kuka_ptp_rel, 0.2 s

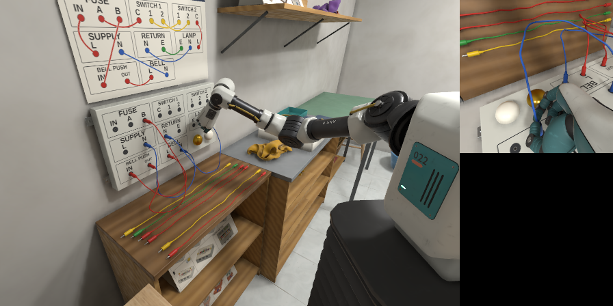R joints 38 54 75 37 -84 -100, 491 -692 1028, 28 -81 -52, 40 59 -70, 0, tips 19 37 105, 20 53 107, 7 43 68, -10 40 61, -21 40 55. Torso joints 339. Base. Camera 423 307 1404, -4 -88 -47, -100 4 0

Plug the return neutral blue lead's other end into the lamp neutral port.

PTP_REL {A1 1.08, A2 -0.65, A3 -1.49, A4 -0.73, A5 0.29, A6 -1.01}
SET_thumb({thumb_x -0.4, thumb_y 2.0, thumb_z -0.8})
SET_index({index_x -0.4, index_y -1.4, index_z -1.0})
SET_middle({middle_x 0.0, middle_y 0.0, middle_z -1.1})
SET_little({little_x -0.7, little_y -0.4, little_z -0.9})
